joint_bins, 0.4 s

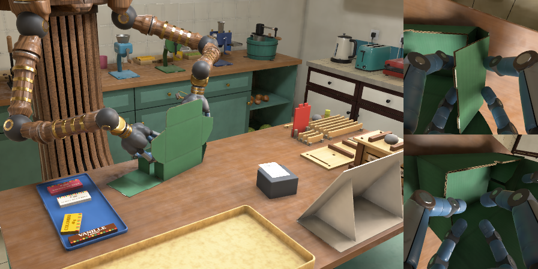R joints 57 35 -75 102 74 -80 -19, 649 -72 97, 8 73 -68, 63 50 60, 39, tips 0 -24 174, 35 0 179, 0 35 179, -26 3 175. L joints 49 73 -97 106 78 -77 13, 643 140 116, 0 -23 -97, -72 68 -16, 62, tips 0 41 179, 40 0 179, 0 -41 179, -40 0 179. Torso joints 369. Base. Camera 1764 -1063 807, -61 69 -39, 75 67 2

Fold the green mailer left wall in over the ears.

128 128 128 128 128 128 129 65 128 128 128 128 128 128 128 128 128 128 128 128 119 135 125 128 125 125 138 80 128 128 128 128 128 128 128 128 128 128 128 128 127 128 128 128
